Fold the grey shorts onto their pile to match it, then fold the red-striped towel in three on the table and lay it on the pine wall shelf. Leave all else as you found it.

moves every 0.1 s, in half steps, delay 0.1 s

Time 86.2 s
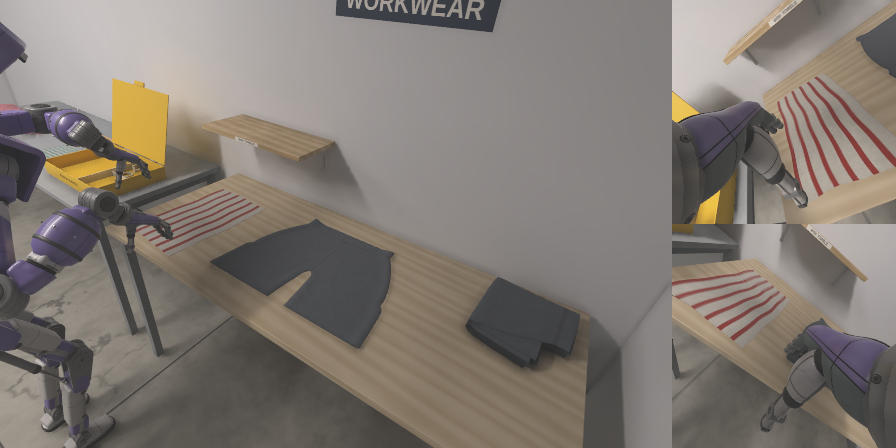C532 R368667473500600500551500586096t515488623i521606624m504606625r487607622e327648390 L325651546500600500449500414096t515512623i521394624m504394625r487393622e248606565

hold
E490498
E466494
E432488
E400482
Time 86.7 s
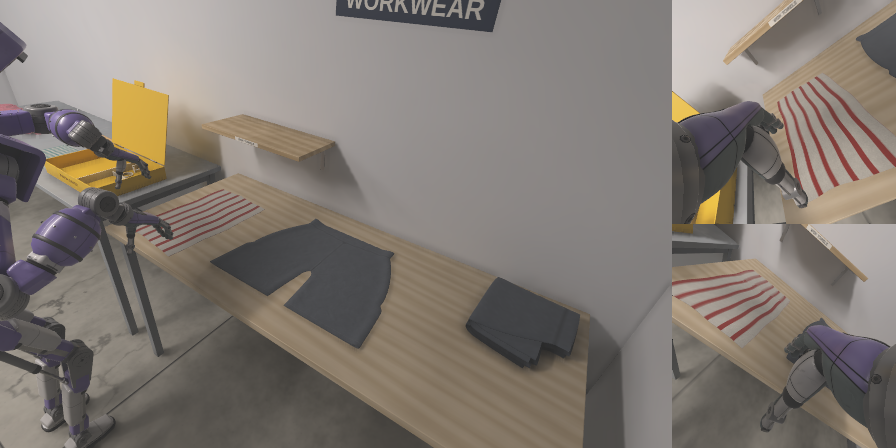C532 R368667473500600500551500586096t515488623i521606624m504606625r487607622e327648390 L325651546500600500449500414096t515512623i521394624m504394625r487393622e248606565

E378478
E371477
E383479
E412484
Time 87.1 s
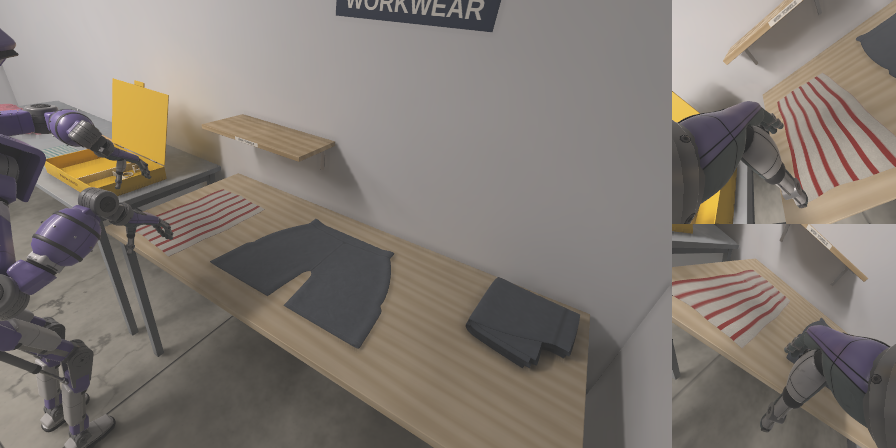C532 R368667473500600500551500586096t515488623i521606624m504606625r487607622e327648390 L325651546500600500449500414096t515512623i521394624m504394625r487393622e248606565

E448491
hold
hold
hold
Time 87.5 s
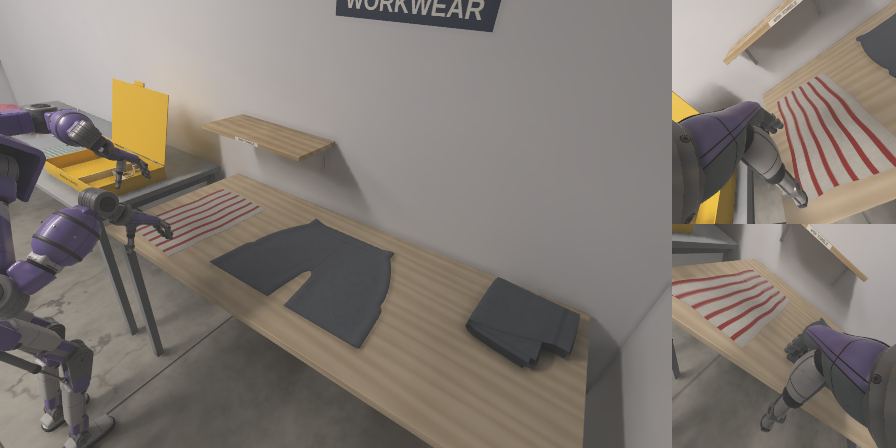C532 R368667473500600500551500586096t515488623i521606624m504606625r487607622e327648390 L325651546500600500449500414096t515512623i521394624m504394625r487393622e248606565

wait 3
E503500
E518499
E545498
E578497
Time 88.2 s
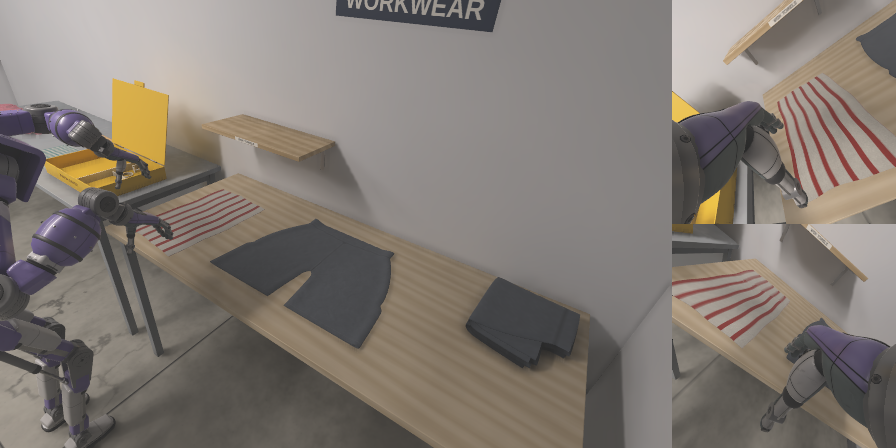C532 R368667473500600500551500586096t515488623i521606624m504606625r487607622e327648390 L325651546500600500449500414096t515512623i521394624m504394625r487393622e248606565

E610496
E634495
E651494
E660494
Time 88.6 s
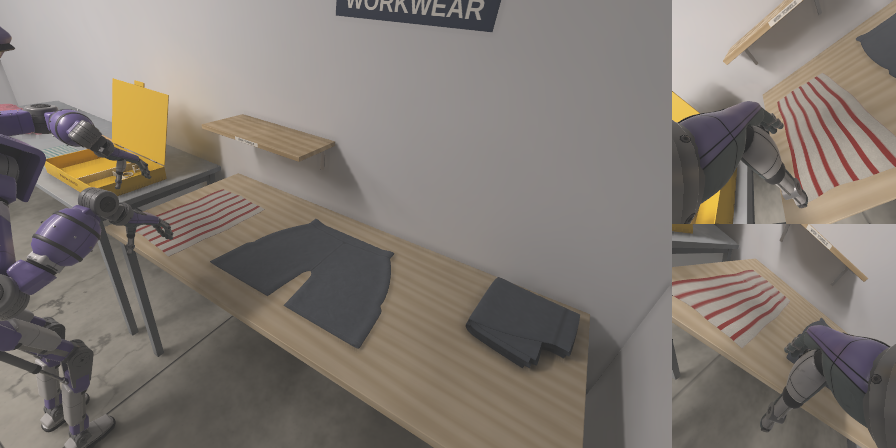C532 R368667473500600500551500586096t515488623i521606624m504606625r487607622e327648390 L325651546500600500449500414096t515512623i521394624m504394625r487393622e248606565

E657494
E643494
E620495
E591496
